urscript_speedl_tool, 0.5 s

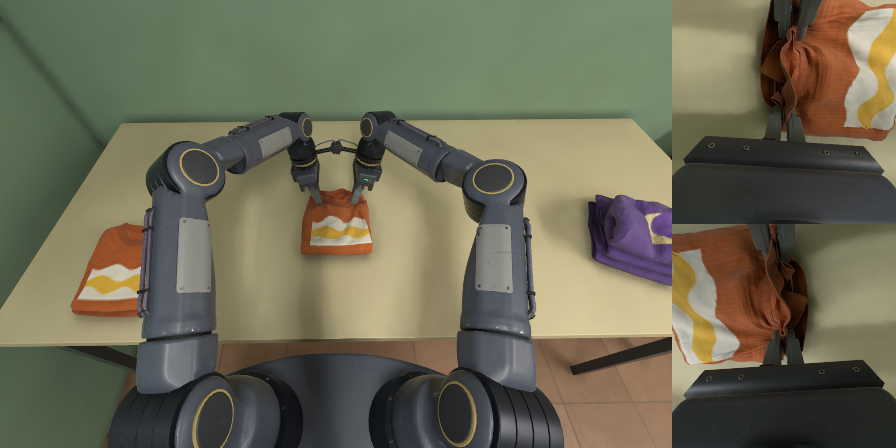R 54 655 559, -21 96 -17, -1 17 98, 7. L -52 657 559, 21 96 -16, 1 -17 -99, 7. Base. Head 0 54. Camera 679, 0 81 58, 100 0 0

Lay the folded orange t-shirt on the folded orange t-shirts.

speedl(in_tool([0.017, -0.028, -0.082, -0.15, -0.01, -0.03]), a=5) # right
rq_move(245) # right
speedl(in_tool([0.016, 0.031, -0.084, 0.15, 0.00, 0.03]), a=5) # left
rq_move(246) # left
set_base([0.000, 0.000, 0.000])
set_head([0.00, 0.00])
